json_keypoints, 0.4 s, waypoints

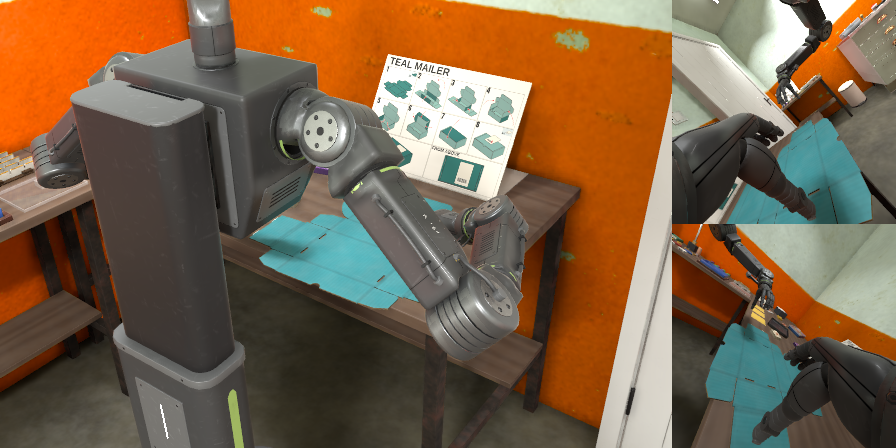R 328 -217 135, 6 38 -92, 36 86 37, 81, tips 13 -10 103, 18 89 104, 3 90 105, -11 90 102, -24 88 86. L 311 163 118, 9 -49 -87, -15 85 -50, 81, tips 13 10 103, 18 -89 104, 3 -90 105, -11 -90 102, -24 -88 86. Base. Camera -688 -763 879, 69 51 -51, 58 -81 -3
{"right": {"points": [321.0, -262.2, 246.3, 309.6, -259.7, 116.7, 345.8, -173.7, 154.2], "thumb": [12.5, -10.4, 103.3], "index": [17.7, 89.0, 104.3], "middle": [3.3, 89.6, 105.3], "ring": [-10.5, 90.0, 102.2], "little": [-23.7, 87.9, 85.7]}, "left": {"points": [300.4, 222.0, 222.3, 303.0, 205.9, 93.2, 318.3, 120.1, 143.4], "thumb": [12.7, 10.3, 103.3], "index": [17.7, -89.0, 104.2], "middle": [3.3, -89.5, 105.2], "ring": [-10.5, -90.1, 102.1], "little": [-23.7, -87.9, 85.7]}, "base": [0.0, 0.0, 0.000]}

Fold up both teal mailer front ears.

{"right": {"points": [303.1, -214.0, 223.7, 305.9, -198.6, 94.6, 321.1, -112.5, 144.4], "thumb": [12.5, -10.3, 103.3], "index": [17.8, 89.0, 104.3], "ring": [-10.6, 89.9, 102.2]}, "left": {"points": [300.2, 222.5, 221.7, 302.5, 206.4, 92.7, 318.1, 120.6, 142.9]}, "base": [0.0, 0.1, 0.000]}
